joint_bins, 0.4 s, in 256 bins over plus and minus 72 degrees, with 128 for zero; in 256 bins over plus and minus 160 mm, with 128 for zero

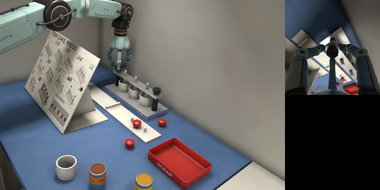R joints -12 61 33 -1 80 77, 672 139 122, -1 0 -100, 41 -91 0, 44, tips 0 -30 147, 26 15 147, -26 15 147. Torso joints 295. Base. Camera -19 -799 595, 60 65 -47, 76 -64 9

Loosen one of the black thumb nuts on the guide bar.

128 128 128 128 128 107 43 128 131 127 122 125 126 134 125 126 128 128 128 128
